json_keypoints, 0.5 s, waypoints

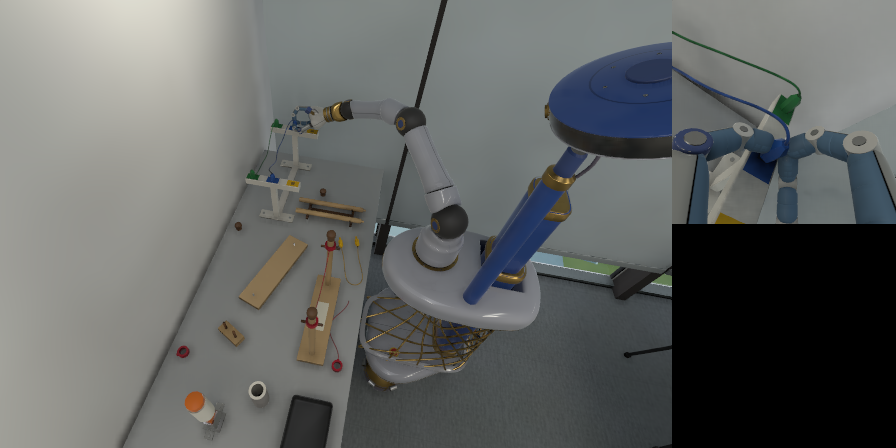R 686 -432 233, 91 4 -40, 10 -99 13, 8, tips 0 -18 132, 9 5 129, -5 7 130. Base. Camera 305 785 1175, 9 -62 -78, -98 -20 5
{"arm": {"points": [576.7, -436.2, 281.3, 685.0, -417.8, 230.8, 687.7, -445.9, 234.6], "thumb": [0.0, -18.4, 131.6], "index": [8.7, 4.9, 129.2], "middle": [-4.5, 6.8, 129.6]}, "base": [0.0, 0.0, 0.000]}

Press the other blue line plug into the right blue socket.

{"arm": {"points": [576.5, -437.1, 271.4, 684.8, -422.9, 220.8, 686.8, -442.7, 223.4], "thumb": [0.0, -1.4, 120.5], "index": [-8.1, -4.1, 114.2], "middle": [9.7, -5.1, 113.5]}, "base": [0.0, -0.1, 0.000]}
